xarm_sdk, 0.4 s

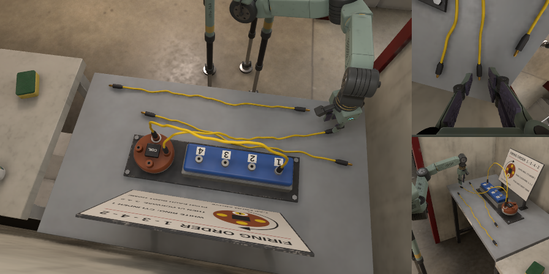R 750 224 79, -1 14 -99, -99 -14 -1, 33. Base. Camera 1116 -191 922, -38 0 -93, 6 100 -2
arm.set_servo_cartesian([749.5, 223.8, 79.0, -179.6, 8.2, -81.7])
arm.set_gripper_position(232)
base.move(0.0, 0.0, 0.0)

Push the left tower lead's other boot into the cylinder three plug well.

arm.set_servo_cartesian([750.4, 227.6, 74.4, -179.6, 9.0, -82.0])
